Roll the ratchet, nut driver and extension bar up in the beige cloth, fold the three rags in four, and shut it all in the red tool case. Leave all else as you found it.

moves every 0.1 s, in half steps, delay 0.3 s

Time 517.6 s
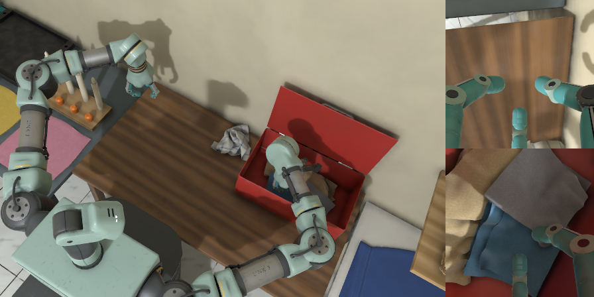C558 R587788389536593497455514412089t500391631i521512646m479513647e580737322 L460775471509598515509484598040t500528647i524486646m476486647e391721430

R486432504503498505500
R481432504503500505500
R478434506505500504500
R476434507505500504500
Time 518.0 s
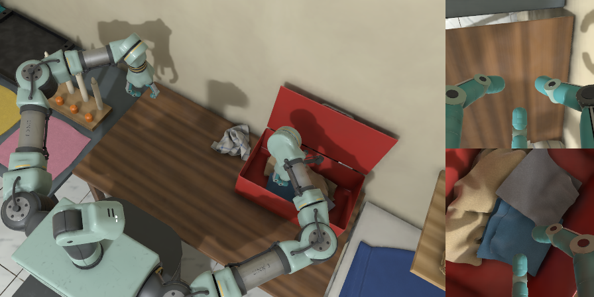C558 R585777390534594498455515412089t500391631i521512646m479513647e579730322 L460775471509598515509484598040t500528647i524486646m476486647e391721430

R478438506505500504500
R480444505505500504500
R483454503503500505500
R488466503
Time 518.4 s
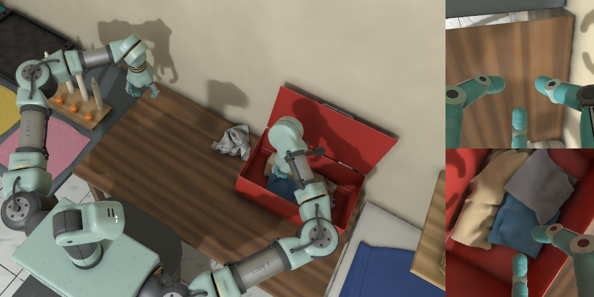C558 R581766392532595501455516412089t500391631i521512646m479513647e577722323 L460775471509598515509484598040t500528647i524486646m476486647e391721430

R492478502501500502500
R496488500
hold
hold
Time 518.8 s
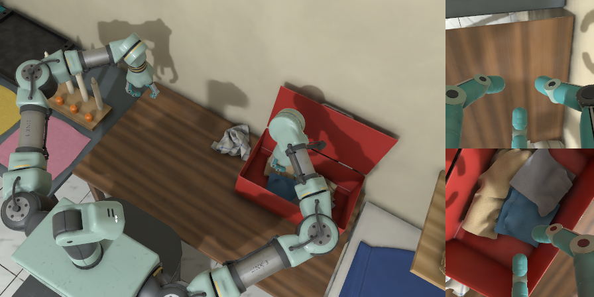C558 R579760393530596502455516412089t500391631i521512646m479513647e576718324 L460775471509598515509484598040t500528647i524486646m476486647e391721430

hold
R494496501503500501500t500532515i503502500m497501500
R488496507504502502500t500539516
R475496517505504504500
R467496527506508506500t500520502m499501500
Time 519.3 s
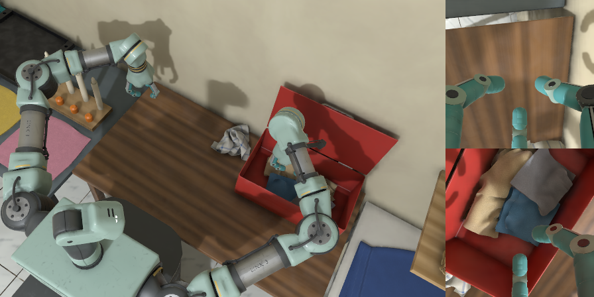C558 R579759393530596503455516412086t500398636i522512646m478513647e576718324 L460775471509598515509484598040t500528647i524486646m476486647e391721430

R456494535509510507500t500519500
R448494542511512507500t500520500
R446494546512512509500t500517500
R444494547513512511500t500512500
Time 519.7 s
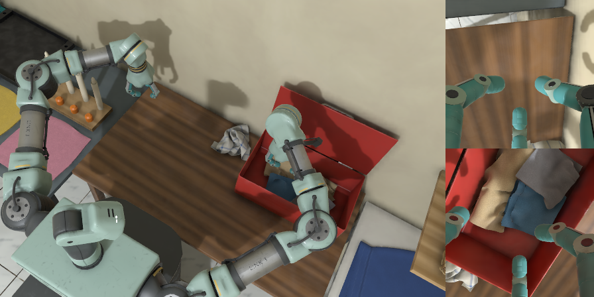C558 R574759397527596505451518415063t500438647i524514646m476514647e574717327 L460775471509598515509484598040t500528647i524486646m476486647e391721430

R446496546513512511500t500512500
R449498547512512509500t500512500
R451504547510512508500t500513500
R453510551510512508500t500503499i499499499m501499499
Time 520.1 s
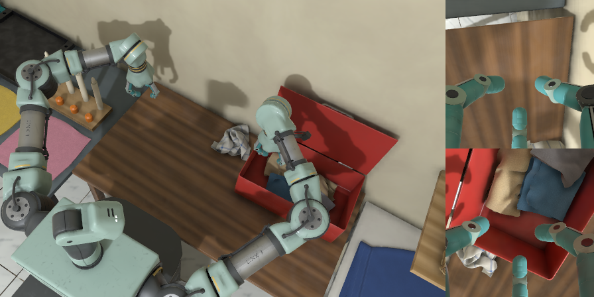C558 R564759406522597510444521420050t500457647i524514646m476514647e570716333 L459775471509598515509484598040t500528647i524486646m476486647e391721430

R456514552510514508500t500506498i491495497m509495497
R457518553510514508500t500504500i500500501m499500500
R460520554509512507500t500505499i496498499m504498498
R460520554509512507500t500511497i490494495m510494495
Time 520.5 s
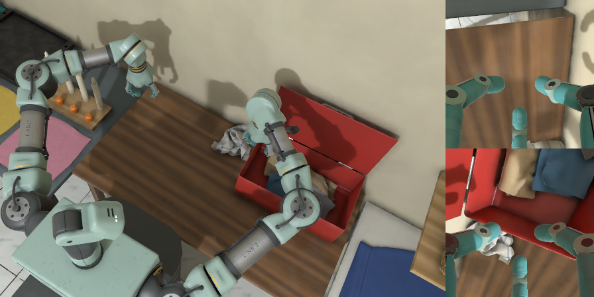C558 R556760415518597514437522426040t500467646i522513645m478513646e566718340 L459775471509598515509484598040t500528647i524486646m476486647e391721430

R460520554509512507500t500501501i503502501m497502501
R461520551509512507500
R463518547509512507500t500496502
R469516542508510505500
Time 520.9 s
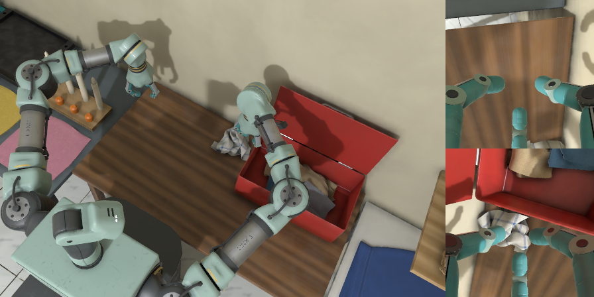C558 R549764425515597517430523432024t500476645i516509643m484509643e560720348 L459775471509598515509484598040t500528647i524486646m476486647e391721430

R476512530505508504500
R483506519504504502500
R492502510
R497498502503502501500
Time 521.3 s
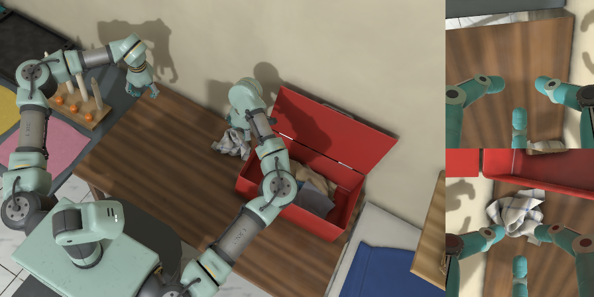C558 R543768433513597520425523437039t500472647i524514647m476514646e555723354 L459775471509598515509484598040t500528647i524486646m476486647e391721430

hold
hold
hold
hold
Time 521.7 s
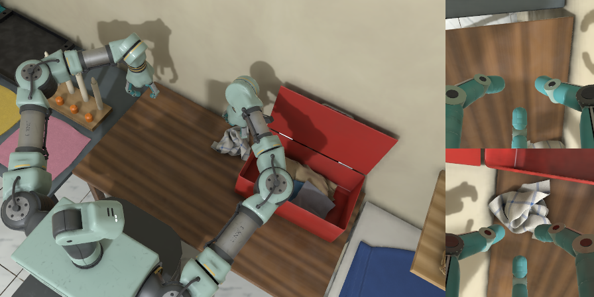C558 R542768435512597521424523439039t500472647i524514647m476514647e554724355 L459775471509598515509484598040t500528647i524486646m476486647e391721430

hold
R501498495
hold
hold
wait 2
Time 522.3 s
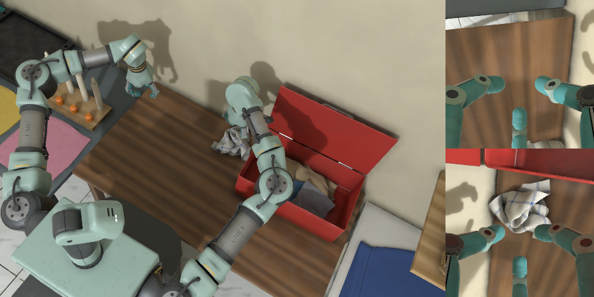C558 R542768434512597521424523439039t500472647i524514647m476514647e554724355 L459775471509598515509484598040t500528647i524486646m476486647e391721430

R501502497
R500508500498504501500
R499518505499508503500
R494528510499514505500
R495538515499518505500
R493544516499520505500
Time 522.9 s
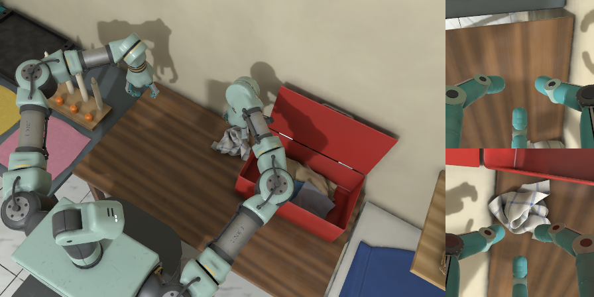C558 R542769435512597520423522440039t500472647i524514647m476514647e554724356 L459775471509598515509484598040t500528647i524486646m476486647e391721430

R494548517499520505500
R494550517497520506500
R493548516497520506500
R494550513499518505500
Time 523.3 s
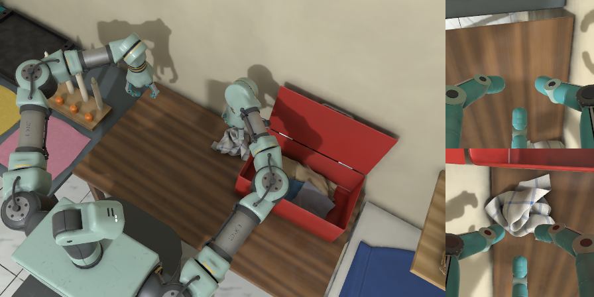C558 R541776437511598518417519448039t500472647i524514647m476514647e551729359 L459775471509598515509484598040t500528647i524486646m476486647e391721430

R495550512500512504500
R499550510501508502500
R500550507
R499550505
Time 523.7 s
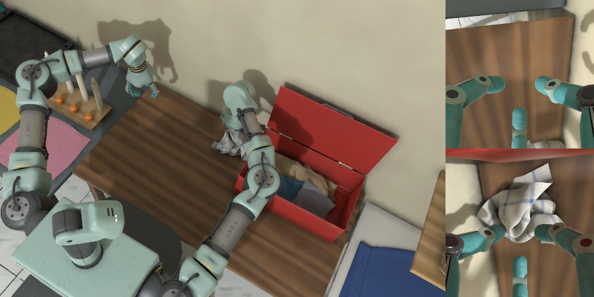C558 R540785441509598515411515457039t500472647i524514647m476514647e547734362 L459775471509598515509484598040t500528647i524486646m476486647e391721430

R499548503
R501542502
R503530501
R502520499
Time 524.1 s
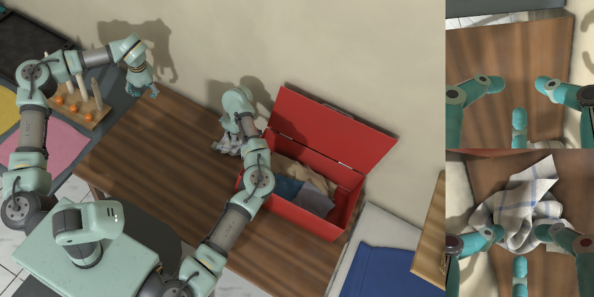C558 R540794443509598515410515460039t500472647i524514647m476514647e545740364 L459775471509598515509484598040t500528647i524486646m476486647e391721430

hold
hold
hold
Rt500504500i496498500m503498500
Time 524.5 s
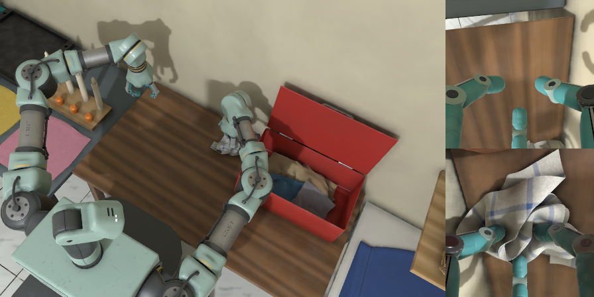C558 R540800443509598515410515459039t500472647i524514647m476514647e545743364 L459775471509598515509484598040t500528647i524486646m476486647e391721430

Rt500505500i495497500m504498500
Rt500505500m504498500
Rt500505500i495497500m504498500
Rt500505500i495497500m504498500
Rt500505500i495497500m504497500
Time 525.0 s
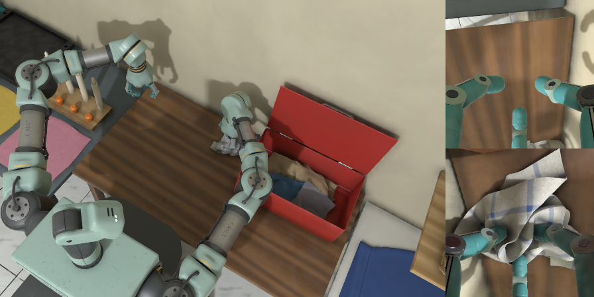C558 R540800443509598515410515459032t500476647i520512647m479512647e545743364 L459775471509598515509484598040t500528647i524486646m476486647e391721430

Rt500505500i495497500m504497500
Rt500505500i495497500m504497500
Rt500505500i495497500m505498500
Rt500505500i494497499m505498500
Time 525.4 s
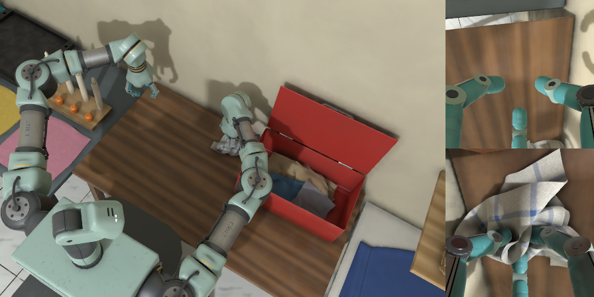C558 R540800443509598515410515459021t500482647i515509647m483510647e545743364 L459775471509598515509484598040t500528647i524486646m476486647e391721430

Rt500505500i494497499m505497500
Rt500506500i495497500m505497500
Rt500506500i495497500m505497500
Rt500507499i494496499m507496499
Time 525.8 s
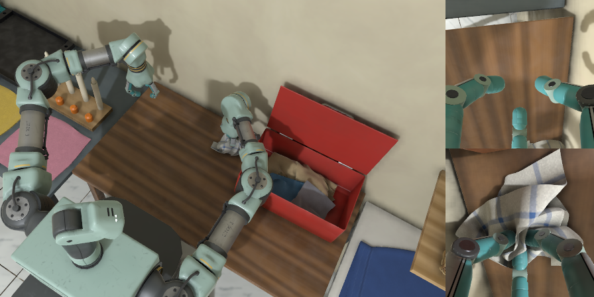C558 R540800443509598515410515459009t500488647i509506647m488507647e545743364 L459775471509598515509484598040t500528647i524486646m476486647e391721430

Rt500503498i493495498m508495498
Rt500508497i493495496m508495496
Rt500515493i485490490m516490490
Rt500521489i478486484m523486484
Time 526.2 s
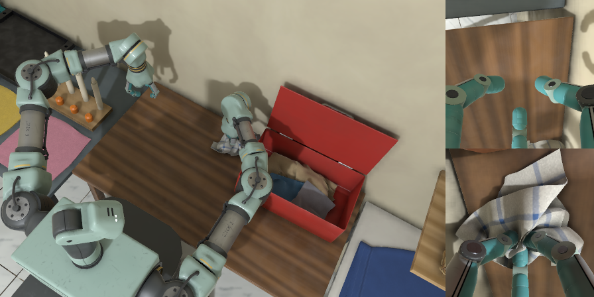C558 R540800443509598515410515459006t500490649i508505649m489507649e545743364 L459775471509598515509484598040t500528647i524486646m476486647e391721430

Rt500522487i475485481m525484481
hold
Rt500521488
Rm524485482
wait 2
R500490496 L500496493501498497500t500502500i502499500m498499500
R500482496 L499494487502498492500
R496466493 L498494478501498483500
R495452491 L497494467502498476500
R489438490 L496494458499498468500
